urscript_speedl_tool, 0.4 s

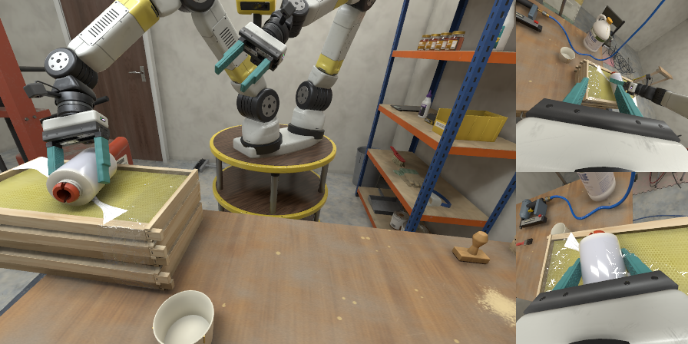R -357 257 433, 24 76 -61, -97 21 -12, 82. L -56 57 581, -54 52 -66, -83 -47 31, 60. Camera 1276, 1 46 89, 100 -3 0

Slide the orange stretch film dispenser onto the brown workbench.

speedl(in_tool([0.049, -0.017, -0.052, 0.04, 0.05, 0.20]), a=5) # right
rq_move(89) # right
speedl(in_tool([-0.004, 0.025, 0.043, 0.00, 0.00, 0.00]), a=5) # left
rq_move(115) # left
